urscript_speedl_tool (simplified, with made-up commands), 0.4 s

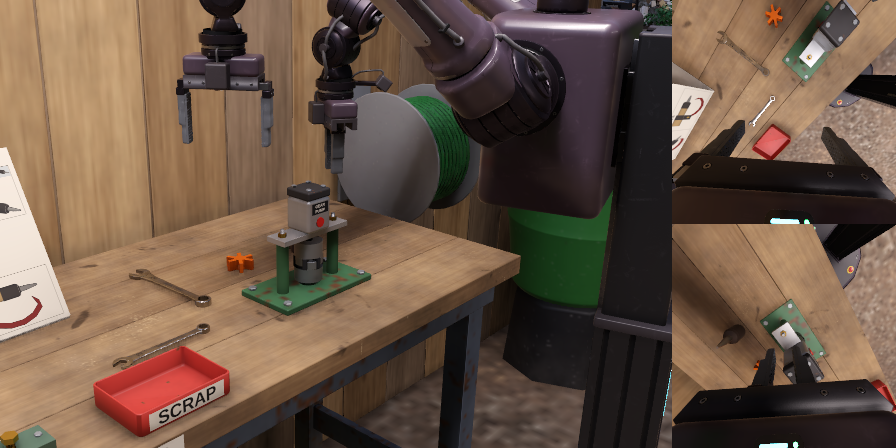R 1 357 1332, -1 100 0, 30 0 -95, 24. L -160 261 1126, 0 100 0, 99 0 -14, 110. Base. Camera 578, 0 33 94, 100 -1 0

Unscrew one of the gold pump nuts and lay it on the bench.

right: speedl(in_tool([0.002, -0.003, 0.138, 0.00, 0.01, 0.00]), a=5)
right: rq_move(200)
left: speedl(in_tool([0.001, 0.000, 0.000, 0.00, 0.00, 0.00]), a=5)
left: rq_move(0)
set_base([0.000, 0.000, 0.000])
